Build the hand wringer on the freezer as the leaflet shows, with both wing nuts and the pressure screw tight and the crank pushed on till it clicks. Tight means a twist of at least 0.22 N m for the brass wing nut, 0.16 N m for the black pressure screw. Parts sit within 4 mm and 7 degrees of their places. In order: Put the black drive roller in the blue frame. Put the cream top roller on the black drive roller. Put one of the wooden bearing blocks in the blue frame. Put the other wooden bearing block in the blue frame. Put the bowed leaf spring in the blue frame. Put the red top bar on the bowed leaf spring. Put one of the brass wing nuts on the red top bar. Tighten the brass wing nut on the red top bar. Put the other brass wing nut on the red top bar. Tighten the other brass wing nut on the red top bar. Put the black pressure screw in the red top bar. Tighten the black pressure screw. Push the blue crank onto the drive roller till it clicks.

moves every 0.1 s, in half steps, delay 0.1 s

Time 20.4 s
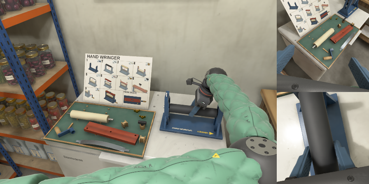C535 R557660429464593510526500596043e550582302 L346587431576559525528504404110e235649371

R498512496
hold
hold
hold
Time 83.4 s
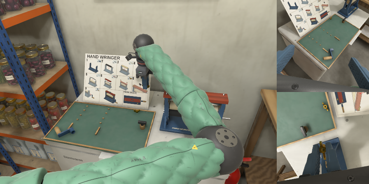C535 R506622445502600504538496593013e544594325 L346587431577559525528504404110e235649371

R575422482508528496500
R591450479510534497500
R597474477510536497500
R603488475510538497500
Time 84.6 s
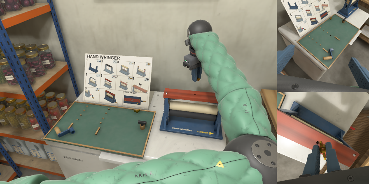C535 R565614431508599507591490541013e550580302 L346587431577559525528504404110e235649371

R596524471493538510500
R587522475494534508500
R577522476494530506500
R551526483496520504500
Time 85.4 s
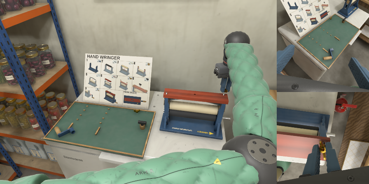C535 R591625425500600500600500509013e549582305 L346587431577559525528504404110e235649371

hold
R498502496
R496510496
R496512496
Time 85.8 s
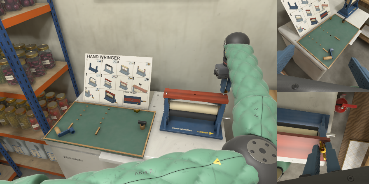C535 R590626424500600500600500510013e550582304 L346587431577559525528504404110e235649371

R498508496502508500500
R498504496502546500500
R498498496500586500500
R498498496500610500500
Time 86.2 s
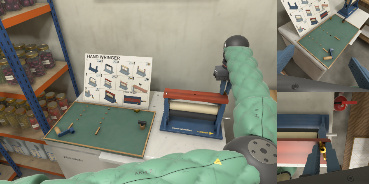C535 R590628424500600501599500488013e550582303 L346587431577559525528504404110e235649371

R498498496500614500500
R498498496500616500500
R498498496500606500500
R498492496500568500500
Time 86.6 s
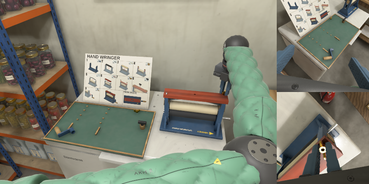C535 R590628424500600501553500415013e550582303 L346587431577559525528504404110e235649371

R498488496500526500500
hold
hold
hold
R498488496500500500535
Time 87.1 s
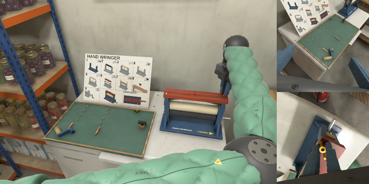C535 R590628424500600500543500410013e550582303 L346587432576559525528504404110e235649371

hold
hold
hold
hold
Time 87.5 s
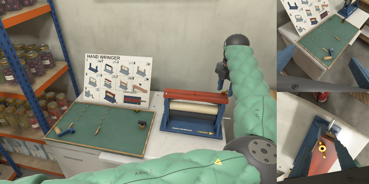C535 R590626424500600500543500409048e550582304 L346587431577559525528504404110e235649371

R498498498
R496498502
R489500511
R479502511500498500500
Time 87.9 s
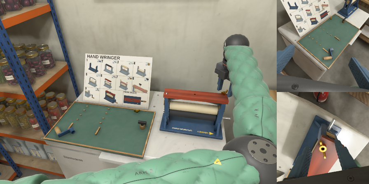C535 R590627425500600500543500410048e549583305 L346587431576559525528504404110e235649371

R466500498500494500500
R460496496500492498500
R464494508500492498500
R473496525500492500500e494530542
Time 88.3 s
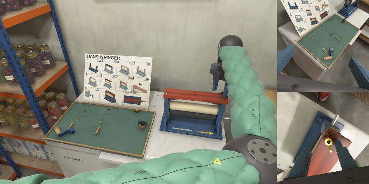C535 R585628426500600500546500411048e550582304 L346587431577559525528504404110e235649371

R484498535500490502500
R500496538502490502500
R516498531502490500500
R531496520500492500500
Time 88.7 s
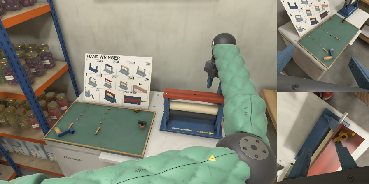C535 R582628432500600500551500414048e548586310 L346587431577559525528504404110e235649371

R536496508500492498500
R534496494500490498500
R531496476502490498500
R516494463502490500500
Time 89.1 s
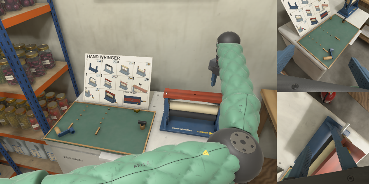C535 R589628435500600500557500418047e547588315 L346587432577559525528504404110e235649371

R500494454500492500500
R484496457500492500500
R472496460500492500500
R462496470500490500500
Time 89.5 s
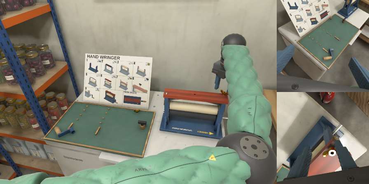C535 R589628428500600501562500422048e549583305 L346587431576559525528504404110e235649371

R455494486500490500500
R458494506500492500500
R465496522500492500500
R480498531500490502500
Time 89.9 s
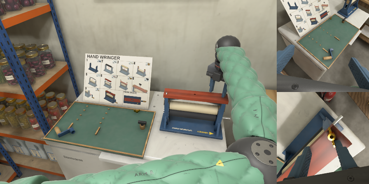C535 R581628426501600500567500426048e550581303 L346587431577559525528504404110e235649371

R498498536500490502500
R516496531500492500500
R525496527500492500500
R531496516500490500500
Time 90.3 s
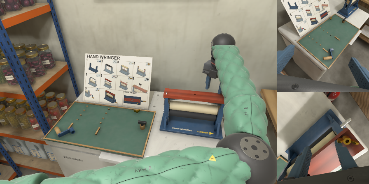C535 R582628433500600500572500430048e548587312 L346587432577559525528504404110e235649371

R534496498500490498500
R531496478502492498500
R524494463502492498500
R508494456500490500500
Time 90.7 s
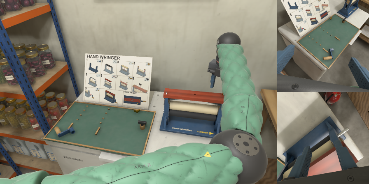C535 R589628433500600500576500435047e548587311 L346587432577559525528504404110e235649371

R490496455500490500500
R474496461500492500500
R466496464500492500500
R459494478500492500500
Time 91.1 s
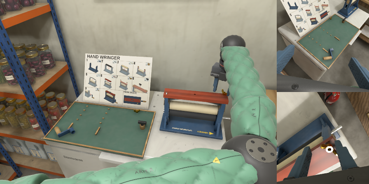C535 R587628426500600501580500440048e550582304 L346587431576559525528504404110e235649371

R458494498500490500500
R465496518500490500500
R476498531500490500500
R492498536500492500500
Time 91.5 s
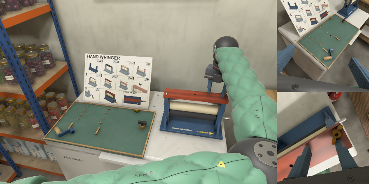C535 R580628426500600500584500446048e550581302 L346587431577559525528504404110e235649371

R506498536500492500500
R521496529500492500500
R529496520500490500500
R534496502500490500500
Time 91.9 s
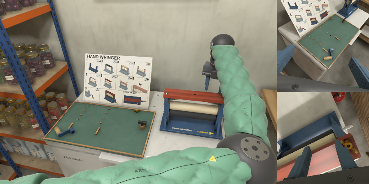C535 R581628432500600500587500450048e548586309 L346587432577559525528504404110e235649371

R535496484502490500500
R528494469502490498500
R512494459500492498500
R495496452500492500500
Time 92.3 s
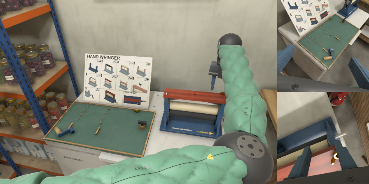C535 R588628431500600500590500457047e548586310 L346587431577559525528504404110e235649371

R484496453500490500500
R474494459500490500500
R463494478500492500500
R458496496500492500500
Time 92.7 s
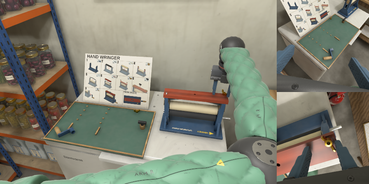C535 R585628422500600500593500463048e550578298 L346587431577559525528504404110e235649371

R459498514500492500500
R471498525500490500500
R488498533500490502500
R504496536500492502500
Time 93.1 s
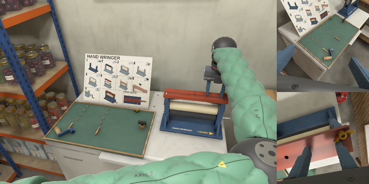C535 R579628424501600500595499468048e550579300 L346587431577559525528504404110e235649371

R514496535500492500500
R523496525502490500500
R532498508502490500500
R537494486500490498500
